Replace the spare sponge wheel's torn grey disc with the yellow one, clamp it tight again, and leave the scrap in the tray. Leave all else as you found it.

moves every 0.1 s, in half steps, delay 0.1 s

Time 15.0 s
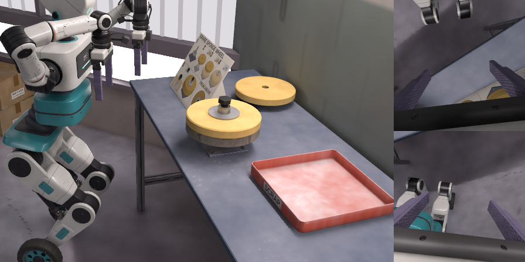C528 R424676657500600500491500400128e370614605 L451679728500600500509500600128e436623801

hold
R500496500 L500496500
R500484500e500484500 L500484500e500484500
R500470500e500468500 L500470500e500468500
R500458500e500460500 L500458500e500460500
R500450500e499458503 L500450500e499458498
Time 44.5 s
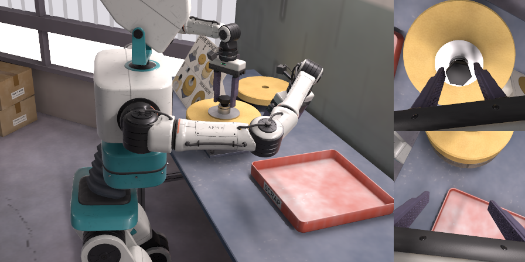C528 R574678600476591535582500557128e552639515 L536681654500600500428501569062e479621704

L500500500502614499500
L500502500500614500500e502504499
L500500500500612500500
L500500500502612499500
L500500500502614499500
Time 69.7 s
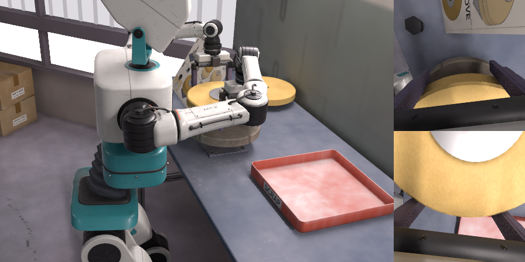C528 R548688623497600506594500534128e546633544 L525688686503600493594500534128e452636710

hold
L504496483
R490498519 L504498483
R494510517504500500500 L501510482497498499500
R497522519504496500500 L499524481497494499500
R500528522504492500500 L494532481496492500500
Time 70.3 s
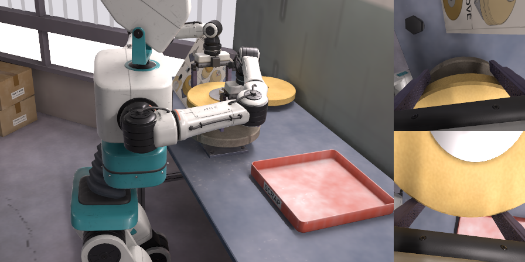C528 R548690623497600506593500536128e546633544 L524689686503600493594500535128e452636710

R503532523504490500500 L492534480497488499500
R503536525504488500500 L489536478497486499500
R506540526503486501500 L490538476497484499500
R504536526503486501500 L491538478497486499500
R501530523504490500500 L495532478497488497500
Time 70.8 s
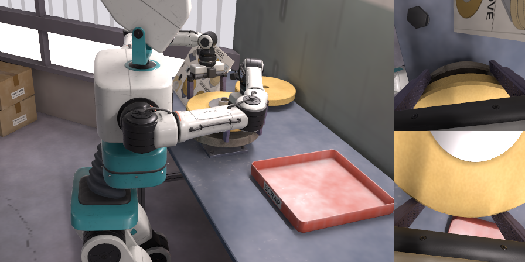C528 R552700624496600506588501548128e545638546 L520700684503600494588500547128e447638710

R496536521 L501530482
R493540516 L504536488
R497538508502500499500 L499534496
R502534499503500501500 L493530505497498499500
R507530495505498502500 L490526506495496498500
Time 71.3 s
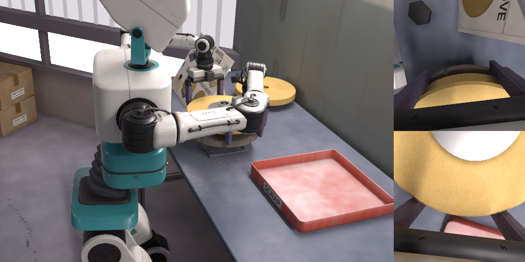C528 R554704625495600507586500552128e545640547 L519704683504600492586500551128e444638710

R509506496513496506500 L490504506490494491500
R508502499517494510500 L488502498484494487500
R510506504520492513500 L491506495480492487500
R509508507518492512500 L493508494480492489500
R505506507515494509500e504512490 L495506493485494491500e468508491
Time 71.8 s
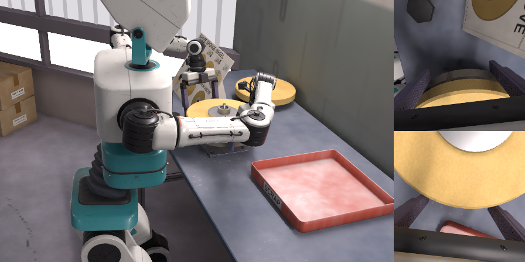C528 R556707625486597521583500556128e548646539 L516707684514597479583500556128e433638707

R497504510509498505500e500512496 L503502490493496494500
R493500514e497510508 L508500488
R490498517 L507500486
R487494520 L512496482
R486486519 L512486482
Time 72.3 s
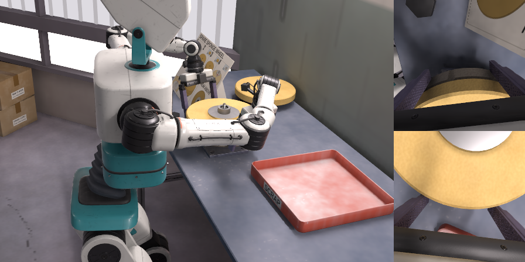C528 R556708627483596523581500559128e548648539 L516707682517596477581500558127e430639706

R486474519 L509476485495500498500
R487460516 L507464486
R489452515 L508454488
R490444513 L507446491
R490440513 L505442491
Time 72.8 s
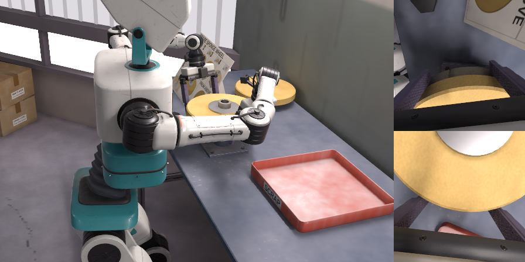C528 R555700627483596522581500558128e548645540 L517699681517596476582500558128e431639707

R490446513 L505448491
R489456515 L507460491
R490472517 L510476487
hold
L511494485
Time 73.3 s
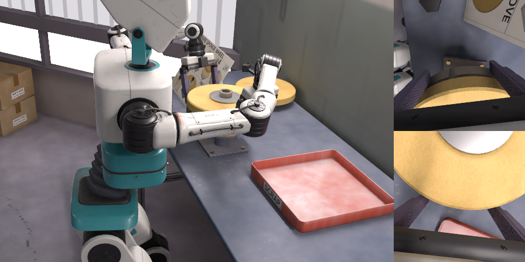C528 R556691627484596522581500558128e548639540 L516690682516596477581501559128e432639707

hold
R485492521 L513492484
R485482521 L513482484
R485468521 L513470484
R485460521 L513462484
R486458523 L512462482
